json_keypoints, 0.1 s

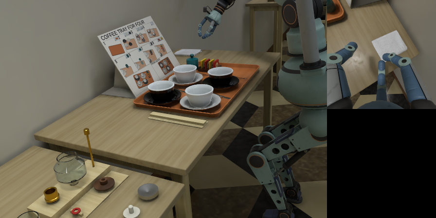R 524 -265 860, 43 52 -74, 61 -77 -19, 45, tips 0 -68 147, 10 6 147, -10 6 147. Base. Camera -274 1496 1305, 49 -77 -41, -86 -49 -11
{"arm": {"points": [473.4, -326.7, 949.3, 504.7, -239.5, 866.3, 544.3, -289.9, 853.9], "thumb": [0.0, -68.3, 146.7], "index": [10.1, 5.7, 146.8], "middle": [-10.2, 6.2, 146.6]}, "base": [0.0, 0.0, 0.000]}

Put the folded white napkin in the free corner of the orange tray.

{"arm": {"points": [489.8, -322.2, 951.5, 507.8, -242.2, 858.1, 559.5, -282.0, 856.8], "thumb": [0.0, -68.4, 146.7], "index": [10.1, 5.6, 146.8], "middle": [-10.3, 6.1, 146.5]}, "base": [-0.1, 0.2, 0.000]}
